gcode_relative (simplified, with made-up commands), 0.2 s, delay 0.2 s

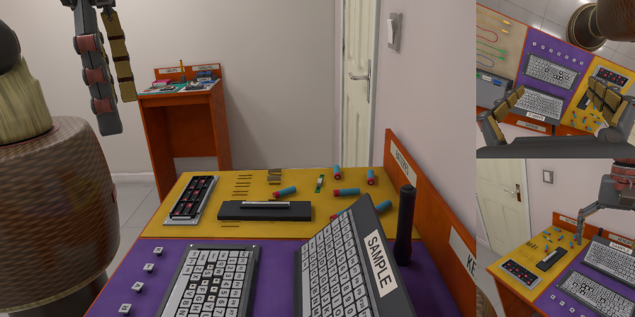R 300 -424 302, 0 0 -100, 0 100 0, 132. Camera 346 -828 394, 20 90 -39, 96 -25 -11

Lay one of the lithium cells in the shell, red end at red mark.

G91 G1 X6.9 Y2.3 Z0.1 A0.1 B0.1 C2.0 S92.0
